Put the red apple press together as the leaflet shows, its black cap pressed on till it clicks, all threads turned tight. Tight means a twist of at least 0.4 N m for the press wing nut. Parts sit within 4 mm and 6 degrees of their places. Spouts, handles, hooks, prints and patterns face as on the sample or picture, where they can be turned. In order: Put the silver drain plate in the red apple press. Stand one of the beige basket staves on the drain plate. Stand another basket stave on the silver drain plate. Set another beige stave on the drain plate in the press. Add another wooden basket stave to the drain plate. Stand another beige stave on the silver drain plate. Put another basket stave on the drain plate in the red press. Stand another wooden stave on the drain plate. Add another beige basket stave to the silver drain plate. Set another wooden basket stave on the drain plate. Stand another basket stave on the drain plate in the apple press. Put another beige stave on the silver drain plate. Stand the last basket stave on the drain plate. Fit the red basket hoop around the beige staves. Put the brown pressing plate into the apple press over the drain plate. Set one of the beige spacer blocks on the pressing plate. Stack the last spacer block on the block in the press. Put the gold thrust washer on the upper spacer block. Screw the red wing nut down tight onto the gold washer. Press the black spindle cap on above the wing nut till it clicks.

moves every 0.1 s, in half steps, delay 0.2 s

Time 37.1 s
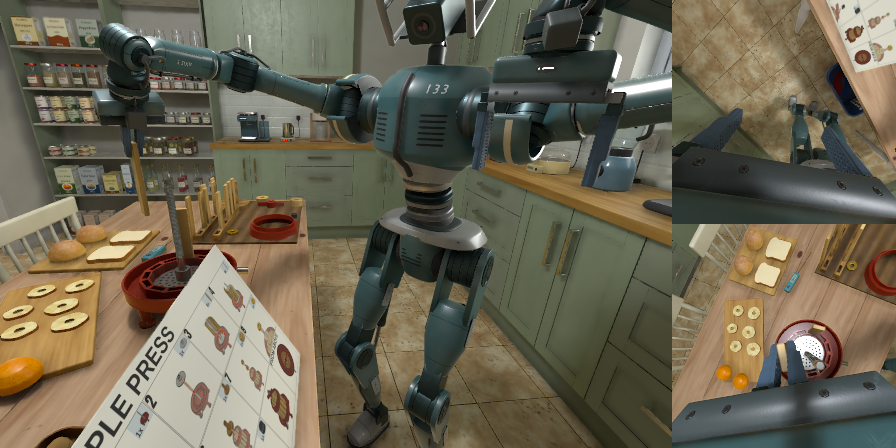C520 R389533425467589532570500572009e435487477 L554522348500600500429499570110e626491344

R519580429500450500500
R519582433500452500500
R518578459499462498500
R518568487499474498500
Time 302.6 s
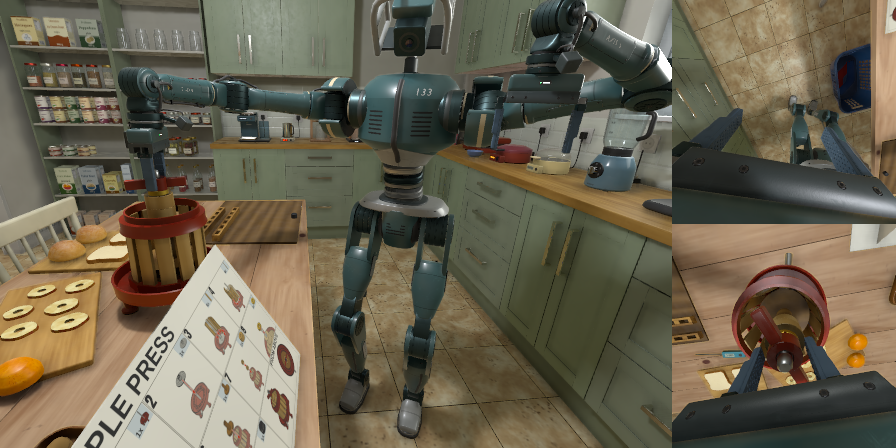C520 R394549434500600500515500401056e422500504 L588522408499600500409499541110e657491429

R500500500500498500460
R500500500500500500460
R500500500500502500460
R501500502500500500490
R501500502500500500490
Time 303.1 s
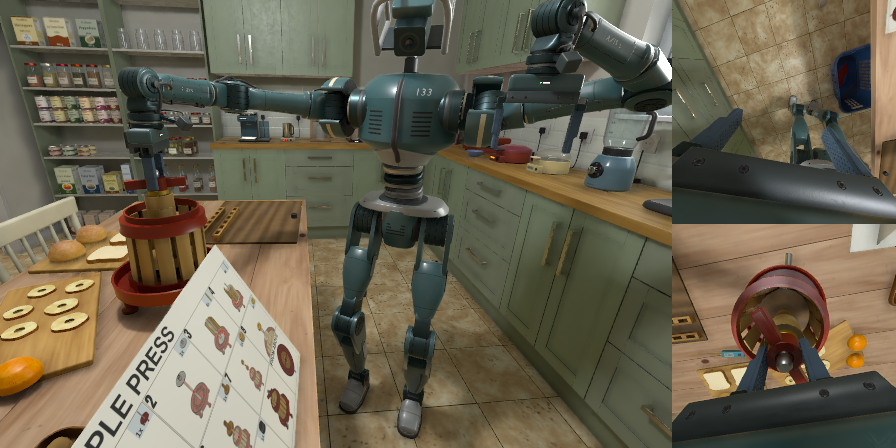C520 R394549434500600500516500401041e422500504 L588522408499600500409499541110e657491429

R501500502500500500490
hold
hold
hold
hold
R501500502500504500500
R501500502500506500500
R501500502500508500500
R500500500500500500500
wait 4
R500500500500500500516
hold
hold
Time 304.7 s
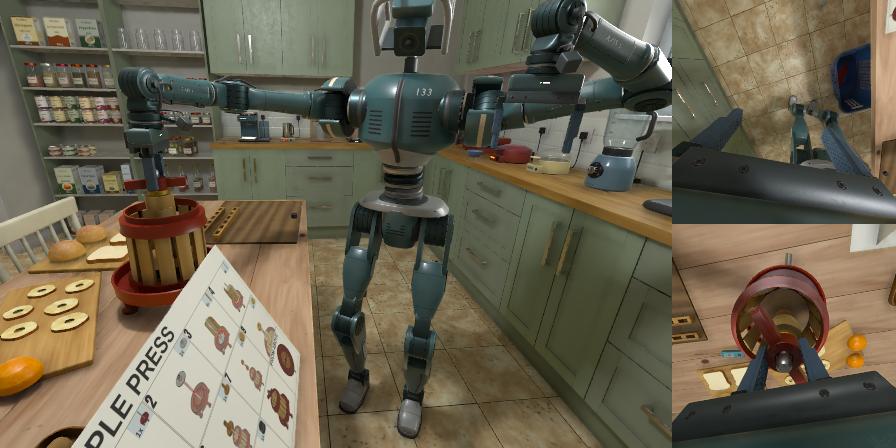C520 R394549434500600500516500401041e422500504 L588522408499600500409499541110e657491429

hold
R500498500
R500484500
R500464500
